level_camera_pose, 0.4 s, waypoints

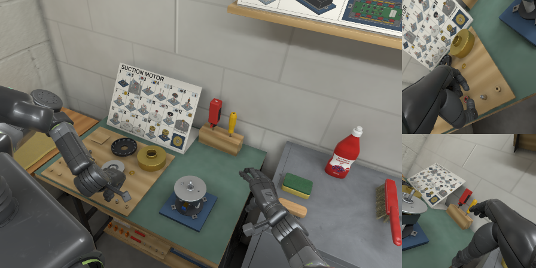R 194 716 579, -23 76 61, -16 -64 75, 96, tips 15 -12 123, 21 106 124, 4 106 125, -13 107 122, -28 104 102. L -250 811 619, -20 98 7, -35 0 -94, 9, tips 17 -30 107, 18 -64 108, 6 -44 74, -10 -41 66, -22 -39 59. Base. Camera 868, 4 64 77, 100 -7 0
R548679395477576561484436575096t500500500i500500500m500500500r500500500l500500500 L438703405480598507465500406009t500500500i500500500m500500500r500500500l500500500 B500500500

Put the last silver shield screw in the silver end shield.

L438713404481598507465500406009r500500499
